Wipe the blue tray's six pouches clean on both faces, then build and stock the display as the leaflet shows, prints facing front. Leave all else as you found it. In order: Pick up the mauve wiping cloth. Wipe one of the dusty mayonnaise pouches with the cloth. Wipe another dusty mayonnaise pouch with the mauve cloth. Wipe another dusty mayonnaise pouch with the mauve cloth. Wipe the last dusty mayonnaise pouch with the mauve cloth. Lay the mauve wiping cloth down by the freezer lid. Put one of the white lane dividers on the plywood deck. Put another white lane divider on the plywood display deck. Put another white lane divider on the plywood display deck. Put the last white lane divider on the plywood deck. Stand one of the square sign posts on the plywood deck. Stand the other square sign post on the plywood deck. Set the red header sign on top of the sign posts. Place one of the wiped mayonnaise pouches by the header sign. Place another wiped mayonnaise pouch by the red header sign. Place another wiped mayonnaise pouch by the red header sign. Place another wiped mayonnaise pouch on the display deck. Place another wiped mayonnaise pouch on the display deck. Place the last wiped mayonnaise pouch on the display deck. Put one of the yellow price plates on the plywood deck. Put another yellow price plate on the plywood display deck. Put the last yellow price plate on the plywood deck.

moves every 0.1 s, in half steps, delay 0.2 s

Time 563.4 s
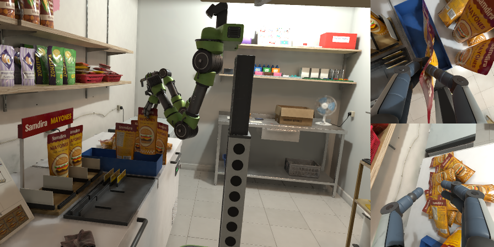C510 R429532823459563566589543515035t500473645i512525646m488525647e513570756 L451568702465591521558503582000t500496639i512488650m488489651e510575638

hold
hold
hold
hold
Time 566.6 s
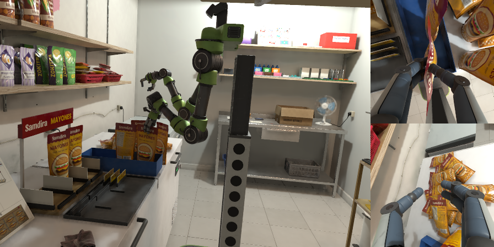C510 R429532824459563566589543515035t500473645i512525646m488525647e513570756 L451592702467593517545500589000t500502642i512490650m488491649e523579629

Lt500511501i500497496m500496496
Lt500519503i500489497m500487498
Lt500519503i500485499m500485499
Lt500513502i500489501
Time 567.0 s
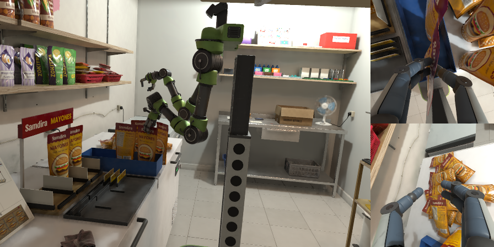C510 R429532823459563566589543515035t500473645i512525646m488525647e513570756 L451592702466593517545500589005t500512644i512489646m488489646e523579628

Lt500506500i500495500m500495500
Lt500500499i500499500
Lt500499500
Lm500501500
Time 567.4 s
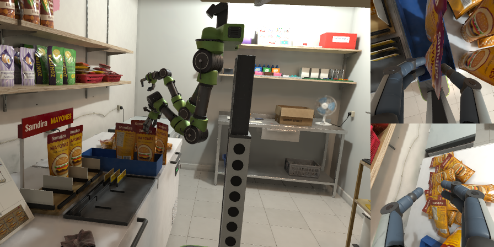C510 R429532823459563566589543515035t500473645i512525646m488525647e513570756 L451592702467593517545500589028t500524645i512479646m488478646e523579629

Lt500499500
hold
hold
L503498497
hold
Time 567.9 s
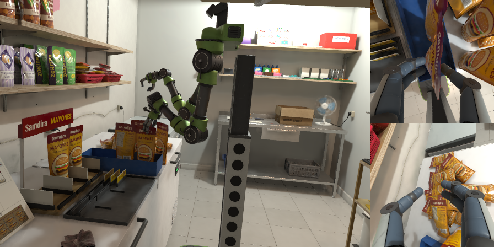C510 R429532823459563566589543515035t500473645i512525646m488525647e513570756 L451592702467593517545500589026t500522645i512479646m488479646e523579629

hold
hold
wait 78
L496512502497498497500t500501500i500499500m500499500
L491526505494498498500
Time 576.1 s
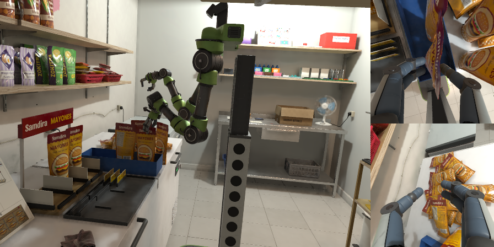C510 R429532823459563566589543515035t500473645i512525646m488525647e513570756 L451592702467593517545500589026t500522645i512479646m488479646e523579628

L485536509493496496500
L484538510491496495500
L484538510491496495500
L485536509491496495500
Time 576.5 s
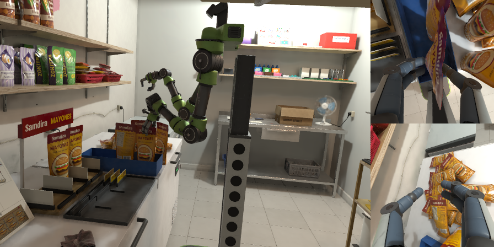C510 R429532823459563566589543515035t500473645i512525646m488525647e513570756 L449597703468594513544502590028t500523645i512478646m488478646e521578630

L489524507
L496512502
hold
Lt500496500i500504500m500503500
